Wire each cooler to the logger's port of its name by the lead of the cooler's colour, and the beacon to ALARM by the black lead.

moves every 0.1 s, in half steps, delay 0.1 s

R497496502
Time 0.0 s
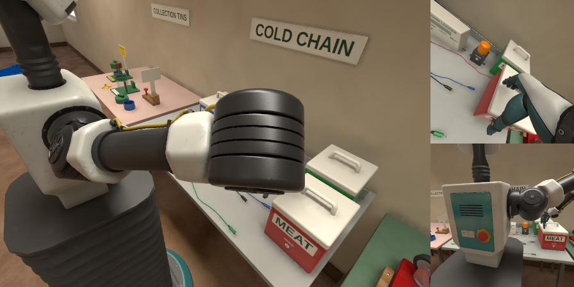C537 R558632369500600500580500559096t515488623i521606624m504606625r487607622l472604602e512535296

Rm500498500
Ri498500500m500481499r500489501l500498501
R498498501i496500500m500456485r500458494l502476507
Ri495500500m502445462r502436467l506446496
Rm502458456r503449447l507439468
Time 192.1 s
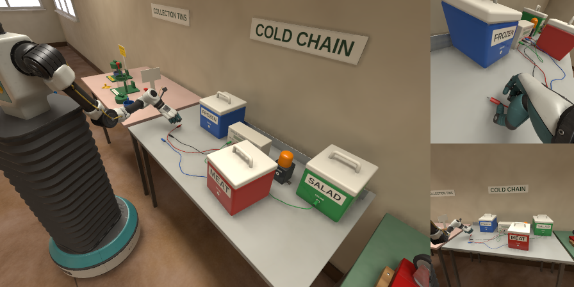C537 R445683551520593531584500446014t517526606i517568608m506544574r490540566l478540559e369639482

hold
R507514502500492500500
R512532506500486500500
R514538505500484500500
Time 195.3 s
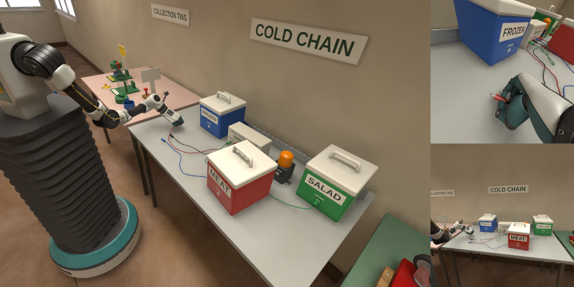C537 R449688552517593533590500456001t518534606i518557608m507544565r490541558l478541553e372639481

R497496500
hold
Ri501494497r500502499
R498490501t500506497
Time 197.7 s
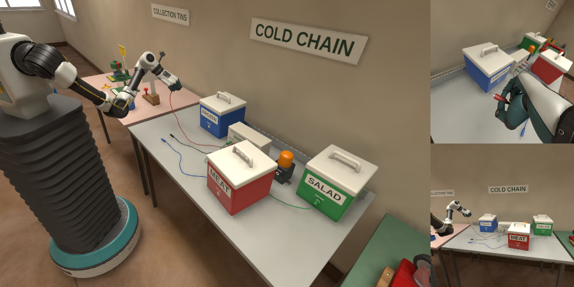C537 R449629552516593533590500456000t518535606i519556608m506545563r490543556l478541551e382630491

B498493490
B495486479
B492479468
B489472458
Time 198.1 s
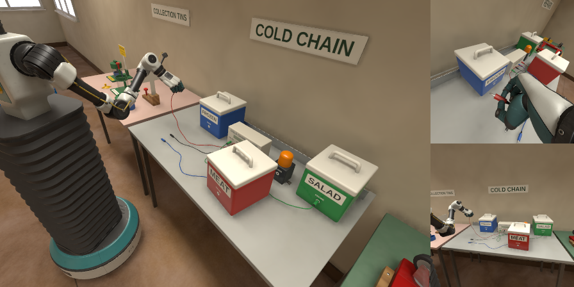C537 R455629543518593532588499453000t518535606i519556608m506545563r490543556l478541551e385630486

B487467450
B485463443
B484460439
B483459437
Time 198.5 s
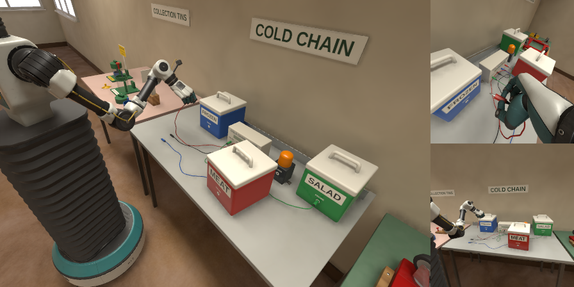C537 R477630507522593529580500439000t519535606i519556608m506545563r490543556l478541551e397630464

B484459438
B484460439
B485463443
B487468450
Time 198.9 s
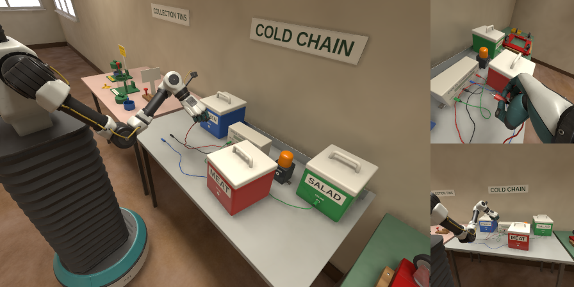C537 R495630461527593525567500426000t519535606i519556608m506545563r490543556l478541551e409630434

B489473458
B492479467
Rt502518490 B495486478
B497493489
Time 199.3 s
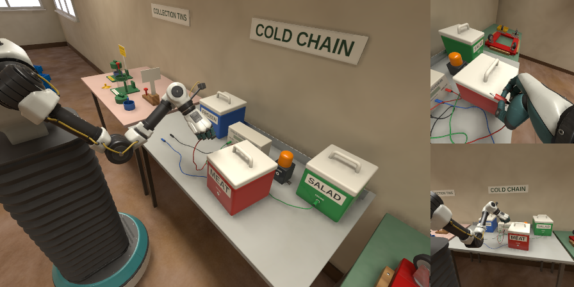C537 R501629431530593522558500419000t518535606i519556608m506545563r490543556l478541551e413630412

hold
hold
hold
hold
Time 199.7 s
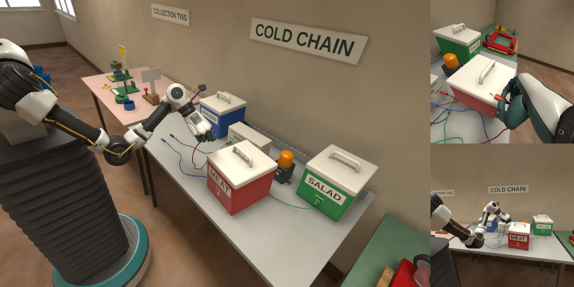C537 R501629429531593521557500418000t518535606i519556608m506545563r490543556l478541551e413630409

hold
hold
hold
hold
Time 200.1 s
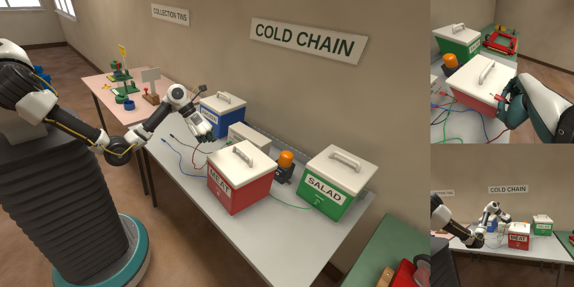C537 R502630428530593521557500418000t518535606i519556608m506545563r490543556l478541551e413630408

R472508484507490499500
R450522463514478502500
R449526435511474501500
R463524417507476499500
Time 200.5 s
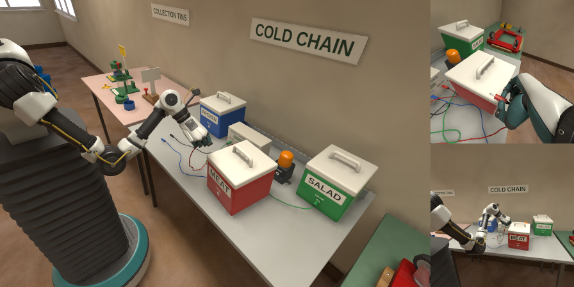C537 R495633424528592529565505424000t518535606i519556608m506545563r490543556l478541551e410634399

R484536411504482505500
R501556413503490510500
R511576423504498515500
R514592433506504518500
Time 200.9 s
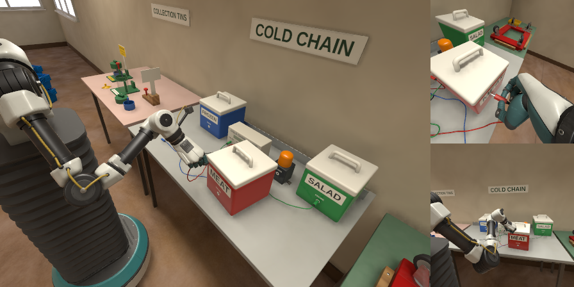C537 R493643405521591535572510432000t518535606i519556608m506545563r490543556l478541551e407628360

R510600444508508519500
R502606450509510518500
R492600458511510517500
R486594463510510515500
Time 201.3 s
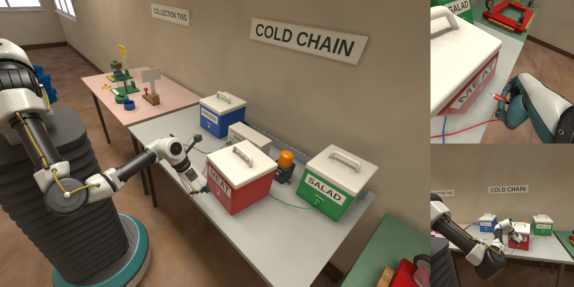C537 R493665393510591540566524429000t518535606i519556608m506545563r490543556l478541551e405620346

R489580476507508512500
R496564488506506508500
R506542501
R513522510500502503500
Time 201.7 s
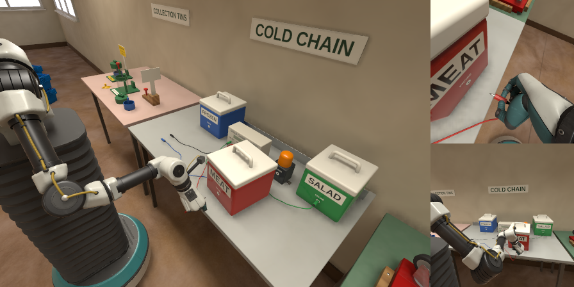C537 R492682389505589545560533427000t518535606i519556608m506545563r490543556l478541551e402624347

R511510511
R506502508500500500500
R501500504
hold
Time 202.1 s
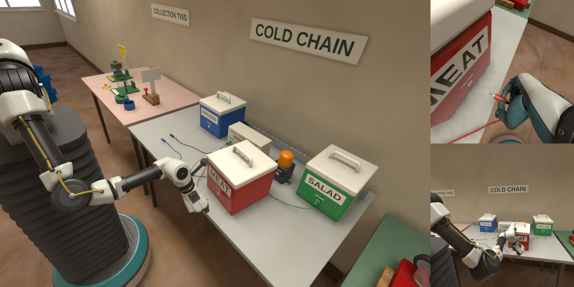C537 R494684390504589545559534427000t518535606i519556608m506545563r490543556l478541551e402627352

hold
hold
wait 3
R500498503t502518490i504482487
hold
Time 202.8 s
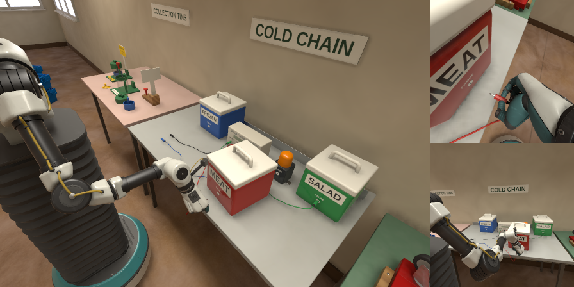C537 R494684390504589545559534427000t518535606i519556608m506545563r490543556l478541551e402627353

hold
R498496501
R501496504
R509496511500502500500
R516496518
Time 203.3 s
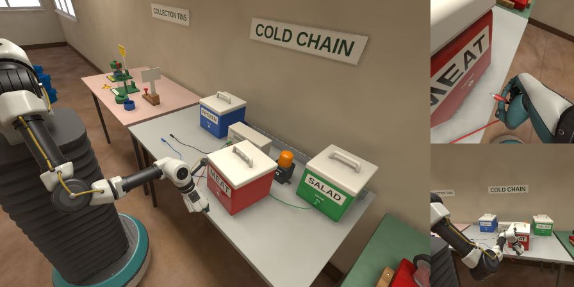C537 R494684391504589545559534427000t518535606i519556608m506545563r490543556l478541551e402628353

R520496520498504501500
R519498518
R518498516500502500500
R514496515499502498500
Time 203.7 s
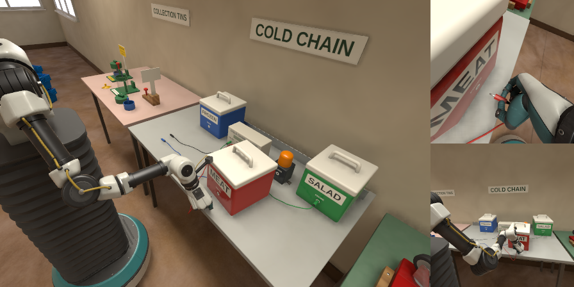C537 R498684394505589545557534426000t518535606i519556608m506545563r490543556l478541551e405630361

R513496513499504498500
R510496513
R507498509500502500500
R506496508
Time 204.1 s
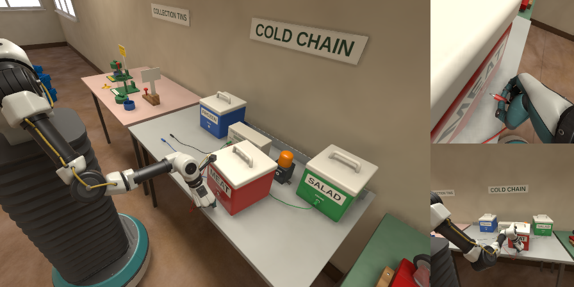C537 R502685397506589545556534425000t518535606i519556608m506545563r490543556l478541551e407631366

R505496506
R504496505
hold
hold
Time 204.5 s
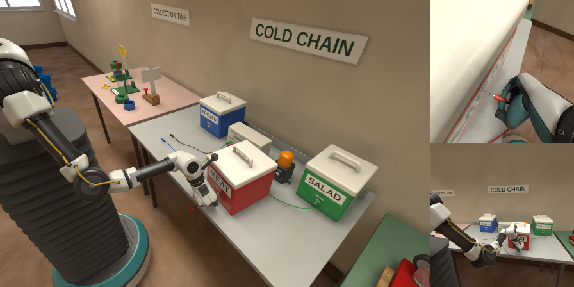C537 R503684398506589545556534424000t518535606i519556608m506545563r490543556l478541551e408631368

R501496502500502500500
R502496503500504500500
R504498505
R505498506
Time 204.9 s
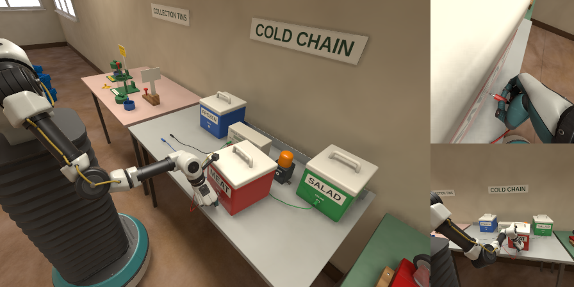C537 R504684398507589545555534424000t518535606i519556608m506545563r490543556l478541551e409631369

R507496505
R507496505
R505496506
R505496506500500500500
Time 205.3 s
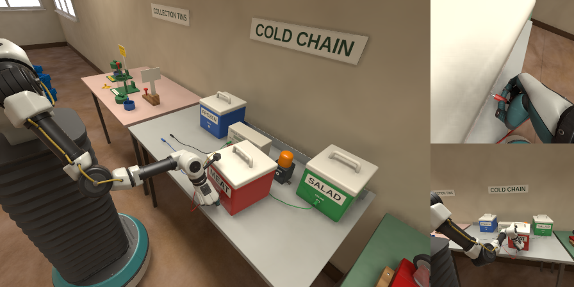C537 R505685399507589544555534423000t518535606i519556608m506545563r490543556l478541551e410631371

hold
hold
hold
R503496508498506501500t503519490i504481485
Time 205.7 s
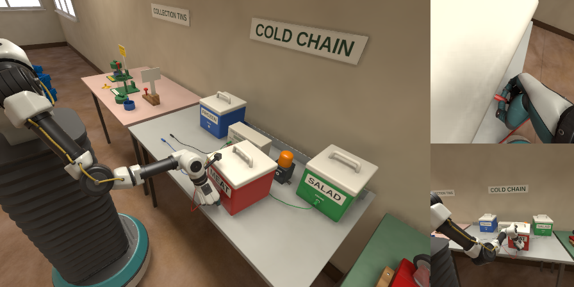C537 R506685399507589544554534423000t517535606i519556608m506545563r490543556l478541551e411631372

R506494511498512504500t503519489i505480485
R508494514498514504500
R511494514497510502500
R513496513
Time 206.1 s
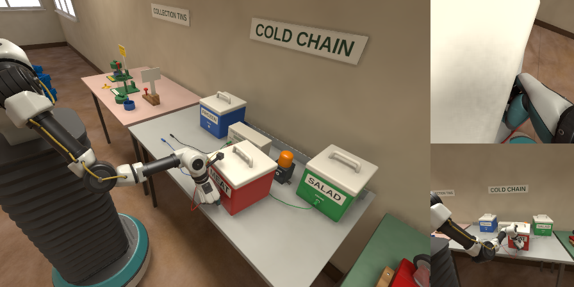C537 R507685400507590543548535419000t516535606i519556608m506545563r490543556l478541551e412631376

R513496513500502500500
R513496513
R511496511
hold
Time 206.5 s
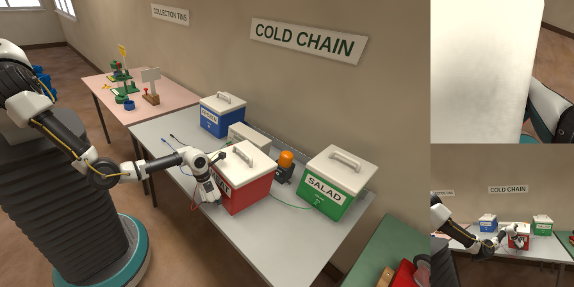C537 R508685401508590542546534418000t515535606i519556608m506545563r490543556l478541551e414630380

hold
R504496505
R497496500
R494496499
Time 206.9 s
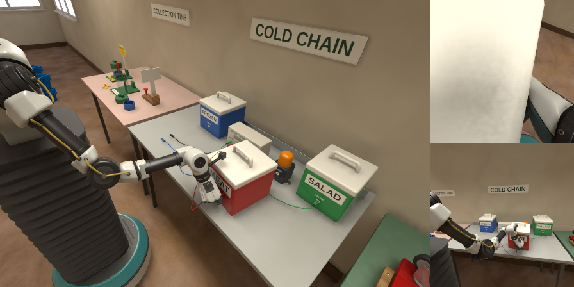C537 R508684401508590542546534418000t515535606i519556608m506545563r490543556l478541551e414630379

R494496499
Rt505520489
Rt505518490i505482486
Rt504514493i503485489m500501499l500501499
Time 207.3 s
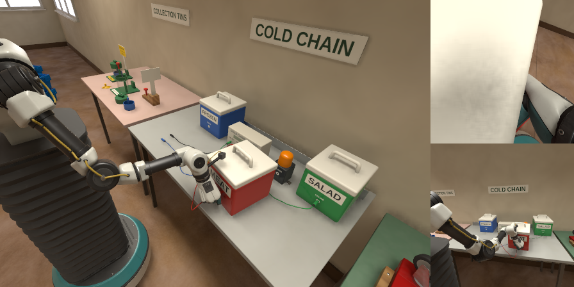C537 R508684401508590542546534418000t517535606i519556608m506545563r490543556l478541551e413631378

Rt503509496i502489493m500501498r499501499
Rm500500499
Rt502509497
R500496503t501512495i497486489m500500501
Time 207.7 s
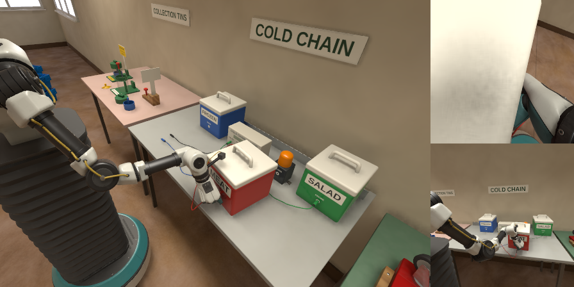C537 R507685400508590542546534418002t519534606i524556609m506546561r490544555l478542550e413631378

Rt501515493i497484487m500500501r500499501
Rt502517491i498482485
Rt503516492i502484488
R495496497t503511495i502488492m500500499r500501499
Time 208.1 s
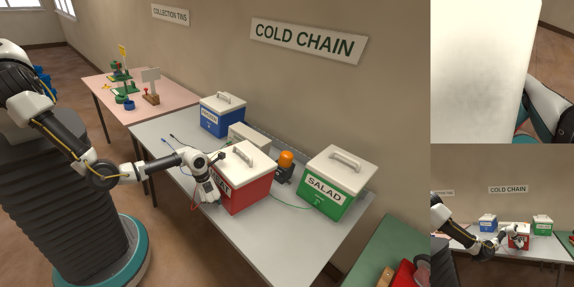C537 R507685400508590542546534418001t518534606i519555608m506545562r490543556l478542550e413631378

R493496498t503510496i502489493
Rt503513494i503487491
Rt503515493i503485490m500500501r500500501
Rt503517491i503484488
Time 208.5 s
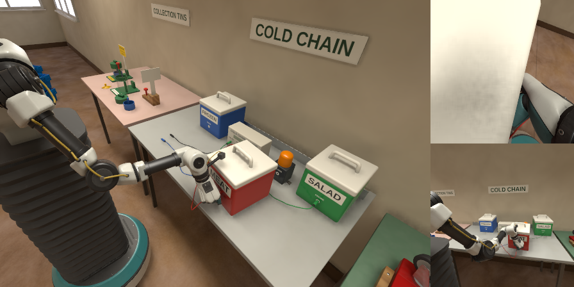C537 R507684400508590542546534418001t519534606i520556608m507545562r490544555l478542550e413631377

Rt503519490i504482487
R496498498t502510495i502490494
R497496500t500499500i500499500m500500499r500500499
R498496501t500498500i500502500
Rt500496500i499504500
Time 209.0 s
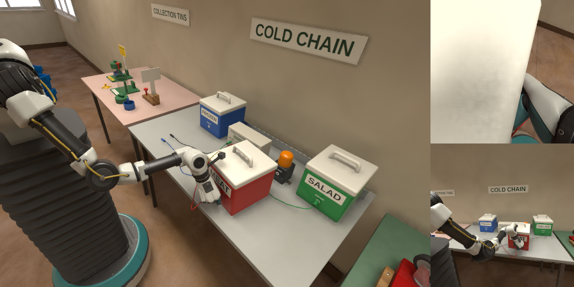C537 R507684400508590542546534418002t518533607i518556608m506545562r490543556l478542550e413631377

R493494498t500490500i499512499m500499503r500499502l500499502
R489486493t499490500i498512499m500498507r500496504
R481478489t499496500i499508500m500498508r500499505l501498506
R472470484t500501500i500501500m500499507r500497505l501498506
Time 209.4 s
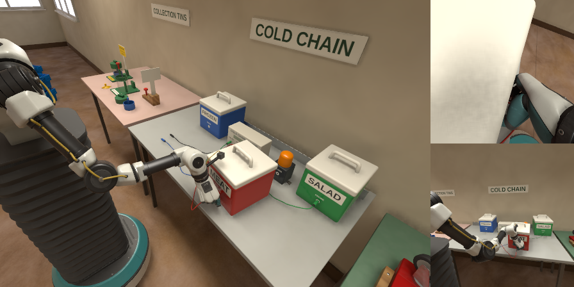C537 R506683399508590542546534418017t518524606i517568607m507544567r490541558l478541552e412631376

R464468477t500503500m500500506r500500506
R462470474
R466476479r500501503l500500502
R476484489r500500502
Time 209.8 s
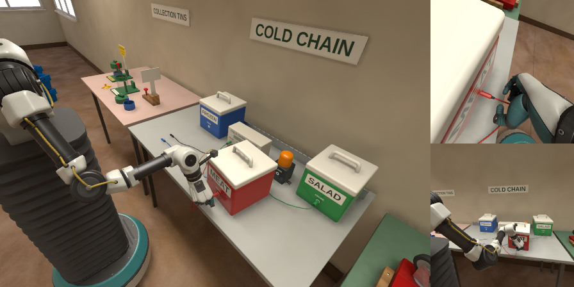C537 R499677395508590542546534418014t517526607i517567608m507543574r490540564l478540558e408630365

R488490494
hold
R498496501
R498496501l501499501
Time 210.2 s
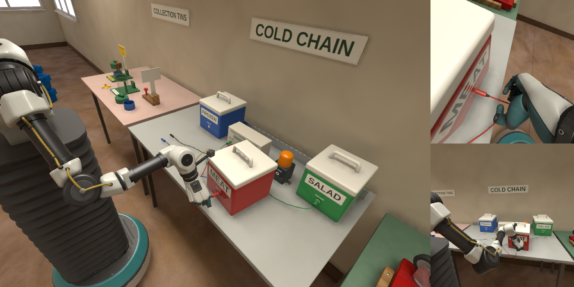C537 R497676393508590542546534418014t517526606i517567608m507543574r490540566l478540559e407628359

hold
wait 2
Rt504502501i499503502m500500501
Rt525514503i499518509m499503518r500499505l500500501
Rt543533495i500544508m497528545r498509535l500500513
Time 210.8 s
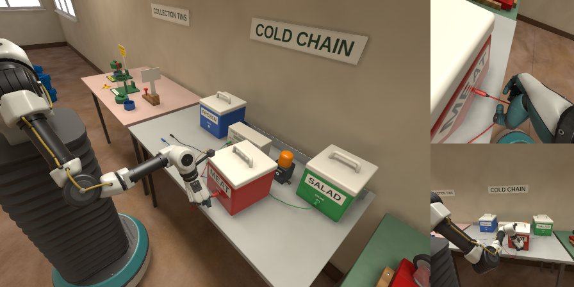C537 R497676393508590542546534418014t520527607i517569609m506543575r490540566l479539560e407628359

Rt544550482i504563493m497579544r493551554l492522540
Rt523557469i509555482m499599515r492596531l481564537
Rt496550468i509531482m501582483r494595496l480580511
Rt487530480i507512489m501540477l487558490
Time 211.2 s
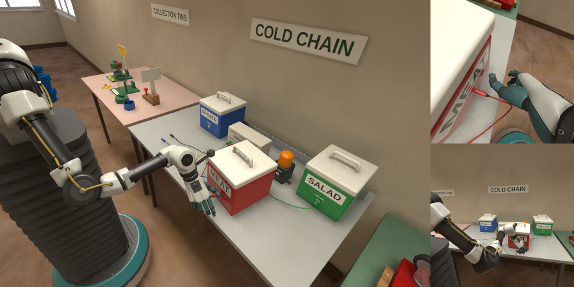C537 R497676393508590542546534418035t570583587i522637604m503629620r482609620l466578605e407628359

Rt491511492i503497502m500511491l497522488
Rt499496506i499456520m500477515r501495504
Rt500483516i495412505m501419518r503446522l503477512
Rt490473523i494410462m501393479r507403498l513436505
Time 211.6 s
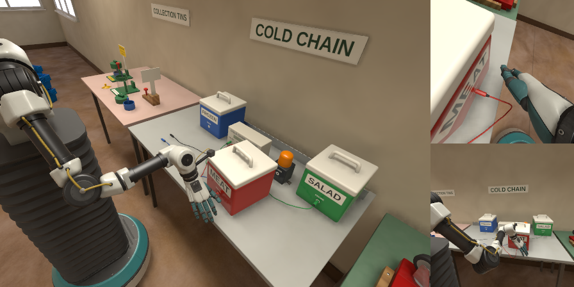C537 R497676393508590542546534418012t559600578i525616615m504637616r483638604l459616592e407628359

Rt477470520i497446446m501419442r507408456l518424474
Rt478481512r502448441l513447456
Rt486489505r500489459l507483459
Rt495495502i500500496m500501493r501499488l503500481
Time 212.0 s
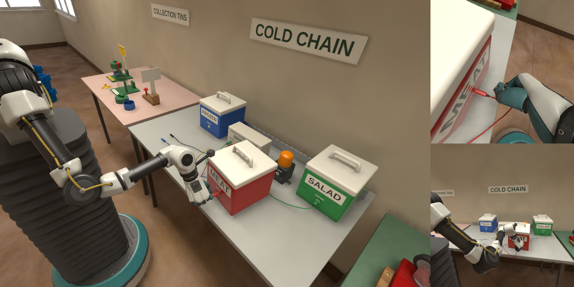C537 R497676393508590542546534418000t537570601i521542566m505540568r489536568l477537567e407628359

Rt499496501m500501497r500501495l501501493
R496480511496498498500
R493450526488496494500t500499500m500500499
R488422543483498488500
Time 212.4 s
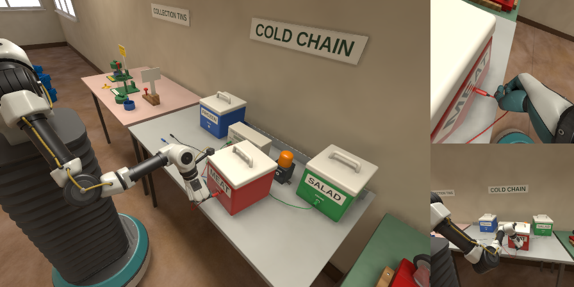C537 R496674394508591540547532418000t535565602i521542563m505541564r490537559l478538555e407628359

R482406552486502483500
R482400558493506478500
R483400556497512474500
R483400556501518472500
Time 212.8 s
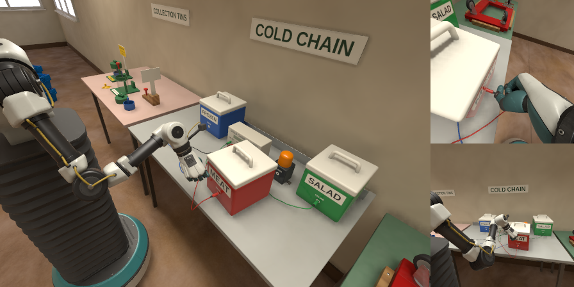C537 R494654405522592532548518414000t535565602i521542563m505541564r490537559l478538555e406633369

R485400555506524472500
R485404552509526473500
R487416548510526477500
R490440536508518484500
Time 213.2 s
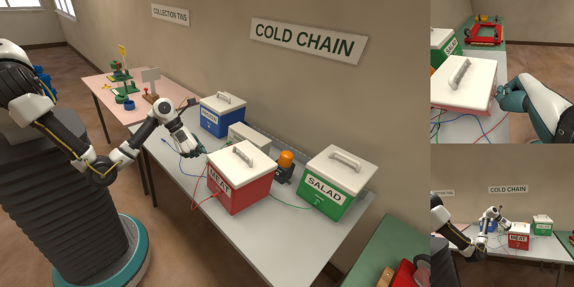C537 R492634416545584530536514408000t535565602i521542563m505541564r490537559l478538555e406637388

R494470518
R497492502500502497500
hold
hold
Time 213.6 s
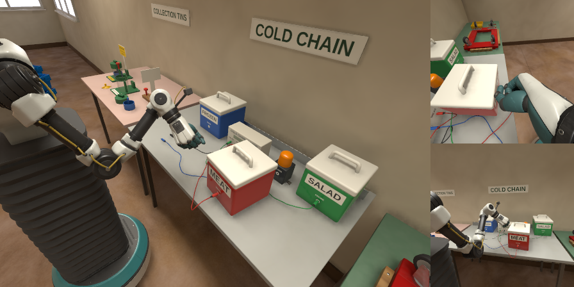C537 R492629419551581529531514406000t535565602i521542563m505540564r490537559l478538555e405637397

B502497505
B507488518
B515475536
B522465551
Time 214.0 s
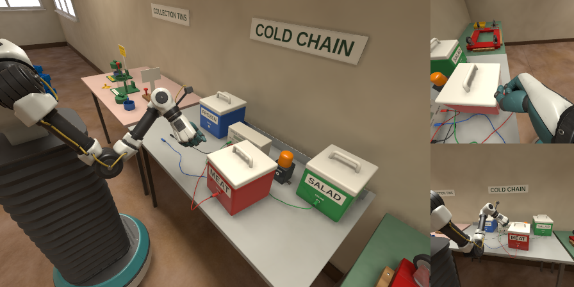C537 R493628424551580531534514407000t535565602i521542563m505540564r490537559l478538555e408637398

B527459560
B528458562
B525462556
R489494506500500500500 B518471542
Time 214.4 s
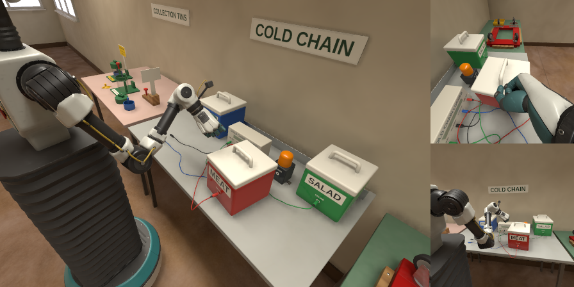C537 R514629445544581539550514415000t535565602i521542563m505540564r490537559l478538555e431637405

B510483525
hold
hold
R493494498
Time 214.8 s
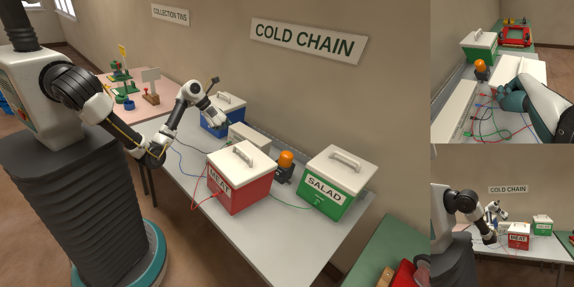C537 R518629455541581542555514418000t535565602i521542563m505540564r490537559l478538555e440637412

hold
hold
hold
hold
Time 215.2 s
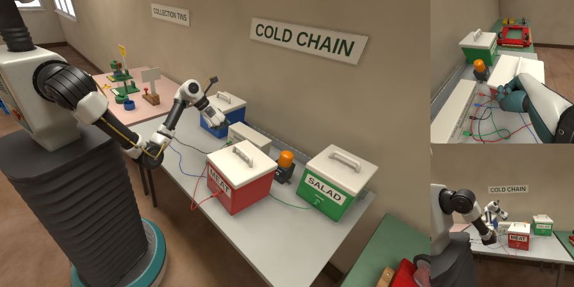C537 R518629455541581542555514418000t535565602i521542563m505540564r490537559l478538555e441637411

hold
hold
hold
R499520498
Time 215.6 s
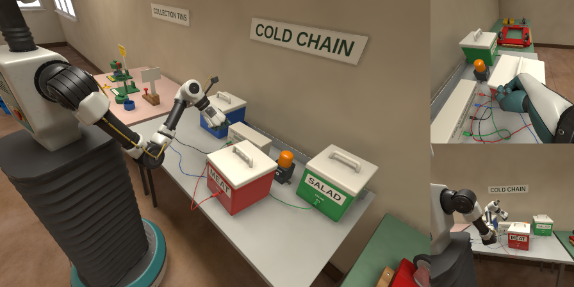C537 R518629455541581542555514418000t535565602i521542563m505540564r490537559l478538555e441637411

R502542499
R502548499
R498536501
R497520502
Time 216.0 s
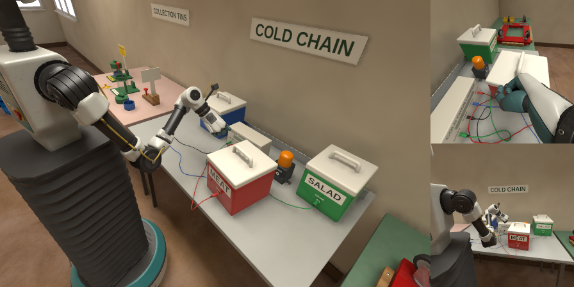C537 R518637455541581542555514418000t535565602i521542563m505540564r490537559l478538555e438639408

hold
R497498500
hold
hold
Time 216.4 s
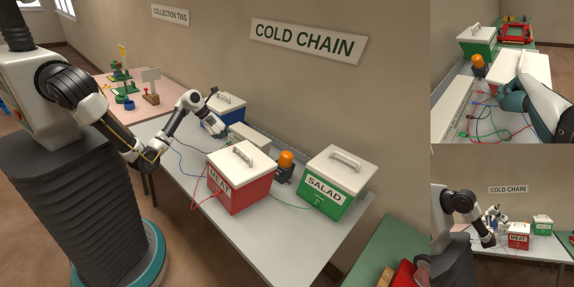C537 R518639455541581542555514418000t535565602i521542563m505540564r490537559l478538555e437639407

hold
R502524499497502500500
R503556498
R500584497
R498596497500502500500
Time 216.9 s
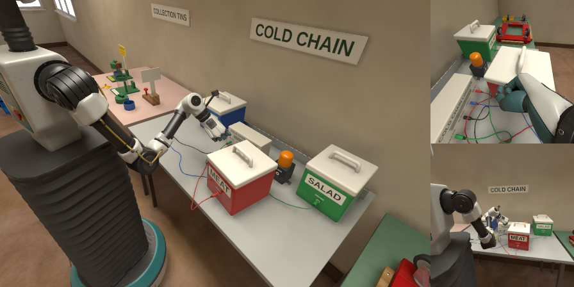C537 R519645455542581540554513417000t535565602i521542563m505540564r490537559l478538555e436640406

R497602500
R497600500
R497598500
R497590500
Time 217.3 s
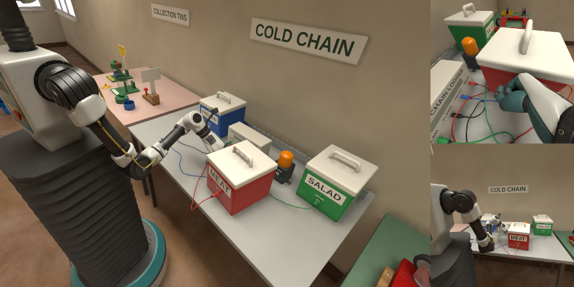C537 R519667454542582540554513417000t535565602i521542563m505540564r490537559l478538555e429643402

R497580500
R499568498
R502544493
R504522489
